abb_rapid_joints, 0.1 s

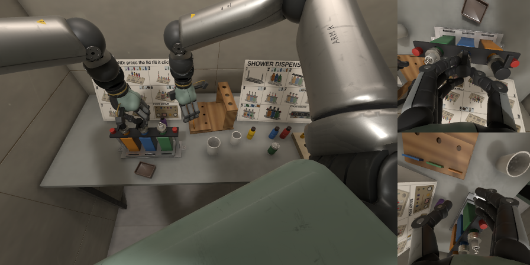R joints 114 29 -125 99 -65 18 -27, 549 -179 168, -1 0 -100, -100 -8 1, 45, tips 0 -32 145, 23 30 146, 0 30 146, -23 30 147. L joints 112 12 -114 90 -65 21 56, 556 8 209, 3 -10 -100, 40 91 -8, 17, tips 0 17 144, 23 -14 146, 0 -18 146, -23 -6 143. Torso joints 751. Base. Head -26 55. Camera 120 -32 667, 52 -25 -82, -43 -90 0
T_ROB_R: MoveAbsJ [114.4,28.5,-124.5,98.7,-64.9,17.9,-26.8], vmax, fine, tool0;
T_ROB_R: g_MoveTo 44.7;
T_ROB_R: Set_thumb [0.0,-32.2,144.5];
T_ROB_R: Set_index [23.0,30.1,146.4];
T_ROB_R: Set_middle [0.0,30.2,146.4];
T_ROB_R: Set_ring [-23.0,30.3,146.7];
T_ROB_L: MoveAbsJ [112.3,11.7,-113.5,89.7,-65.1,21.4,55.8], vmax, fine, tool0;
T_ROB_L: g_MoveTo 17.3;
T_ROB_L: Set_thumb [0.0,16.8,144.2];
T_ROB_L: Set_index [23.0,-14.0,145.5];
T_ROB_L: Set_middle [0.0,-18.2,146.4];
T_ROB_L: Set_ring [-23.0,-5.6,142.8];
Set_torso [751.0];
Set_base [0.0,0.0,0.0];
Set_head [-25.6,55.0];

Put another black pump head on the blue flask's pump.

T_ROB_R: MoveAbsJ [114.3,28.4,-124.6,98.4,-64.9,18.0,-27.0], vmax, fine, tool0;
T_ROB_R: g_MoveTo 44.0;
T_ROB_R: Set_thumb [0.0,-31.8,144.5];
T_ROB_R: Set_index [23.0,30.0,146.4];
T_ROB_R: Set_middle [0.0,30.3,146.4];
T_ROB_R: Set_ring [-23.0,30.7,146.2];
T_ROB_L: MoveAbsJ [111.5,11.3,-114.0,89.3,-64.8,20.8,55.8], vmax, fine, tool0;
T_ROB_L: g_MoveTo 1.9;
T_ROB_L: Set_thumb [0.0,-1.9,135.9];
T_ROB_L: Set_index [23.0,-3.8,142.0];
T_ROB_L: Set_middle [0.0,-1.6,140.3];
T_ROB_L: Set_ring [-23.0,-4.8,142.6];
